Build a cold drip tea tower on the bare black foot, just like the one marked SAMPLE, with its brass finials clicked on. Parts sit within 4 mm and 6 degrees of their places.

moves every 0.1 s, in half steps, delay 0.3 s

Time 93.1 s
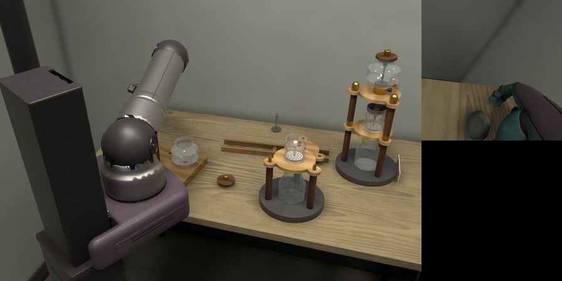C531 R432696622500600500439500579078t515500624i524593625m506593625r491540566l479539560e472603527

R500518497
R499540496
R499554496
R499550498
R500534497
hold
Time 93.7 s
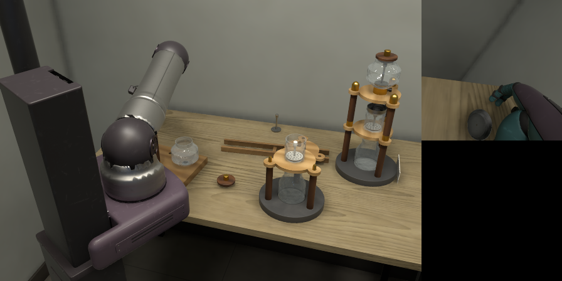C531 R432702622500600500439500579078t515500624i524593625m506593625r491540566l479539560e472606528

hold
Rt500506500i500494500m500494500
Rt500512500i500488500m500488500
Rt500512500i500488500m500488500
Rt500511500i500488500m500488500
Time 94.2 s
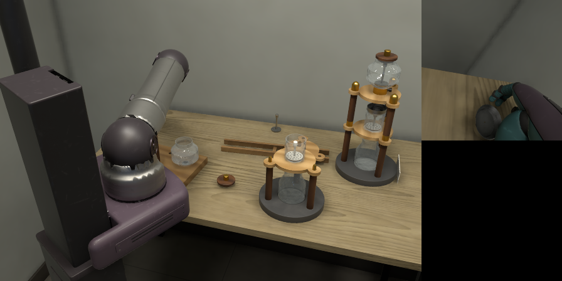C531 R432706622500600500439500579075t515501624i524592625m506592625r491540566l479539560e471610528

Rt500510500i500495500m500495500
Rt500501500i500499500m500499500
Rt501508499i499497499m500497499r500500498l500500498
Rt501514498i499493499m500493498r500500497l500500497
R499496498t501517498i499492499m500492498
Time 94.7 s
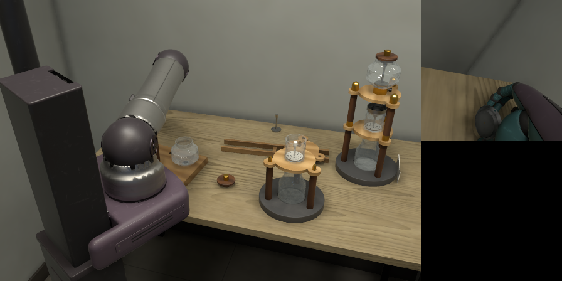C531 R432706622500600500439500579053t515512625i524580626m506580626r491540566l479539560e471610528

R499484498t501518498i499490499m500490498r499500497l501500497
R499468498r499500497
R500458497r500500497l501501498
R500456497t501519497r500500497l500500498
R500468497
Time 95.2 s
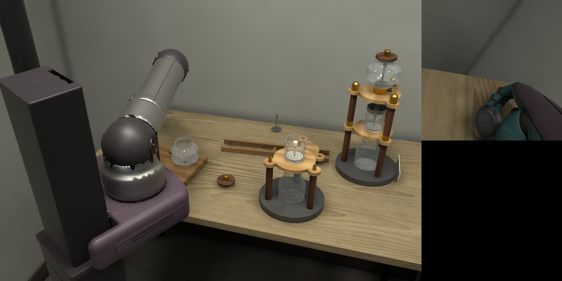C531 R432704622500600500439500579051t515513624i524579625m506579625r490540562l479539556e471608528

Rr500501497l500500498
hold
hold
R509472489t501518497r500501499l500501499
R519446479
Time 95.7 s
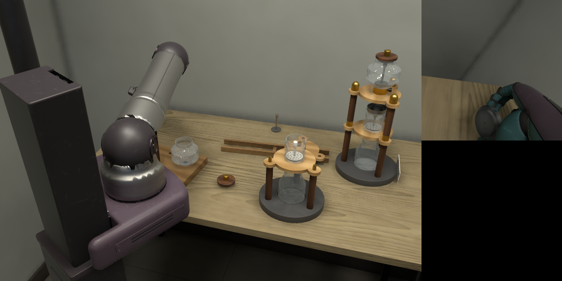C531 R432699622500600500439500579051t515513624i524579625m506579625r490541557l479540552e472604527

R542422460
R559416440500502500500r499501499l500501499
R576420426
R583426418
R586434413498502501500
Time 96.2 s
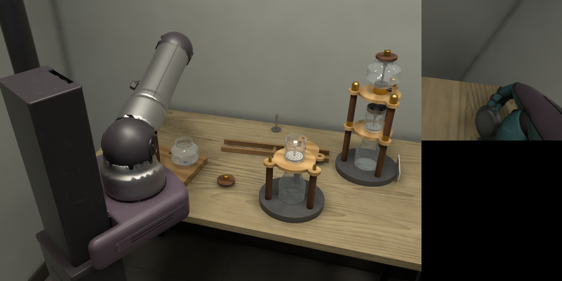C531 R438688617500600501439500579051t515513624i524579625m506579625r490542557l478541551e478592523

R590438412
R592442410498502501500
R592446410499502498500
R593450409499502498500
R593452409500504500500
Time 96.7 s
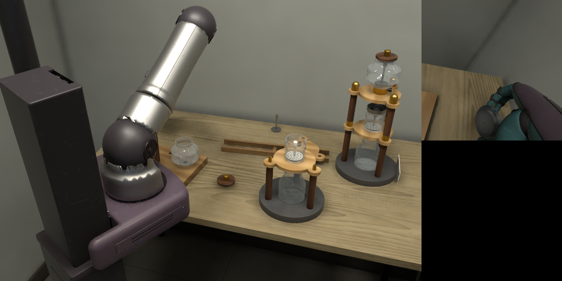C531 R457674599500600501441499581051t515513624i524579625m506579625r490542556l478541551e494574506

R595454408
R595456408498504501500
R595458408
R595458408
R596460406499502498500
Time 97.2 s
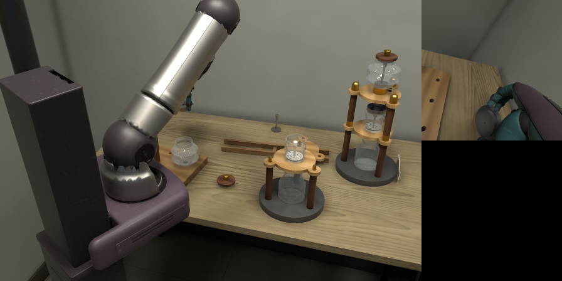C531 R479663578500600501443499582051t515513624i524579625m506579625r490542556l478541551e507563485

R596462406
R596464406500504500500
R595464408
R596464406498504501500
R596466406t500518498r500501500
